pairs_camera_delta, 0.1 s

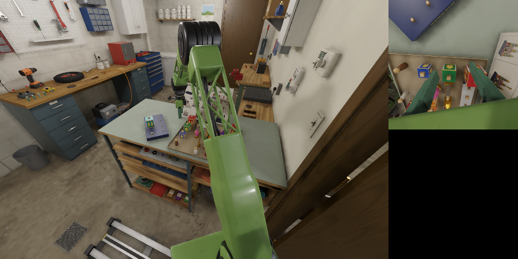R -102 -111 1061, 0 79 62, 5 -62 79, 67. Base. Head -14 38. Camera 691, 0 -79 -61

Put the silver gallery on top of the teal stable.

position x=+53 y=+6 z=+5 rotation rx=-0.1 ry=+3.7 rz=+2.5 | base forward=+0 left=+0 turn_left=+0.0 | head pan=-0.1 tilt=+0.0
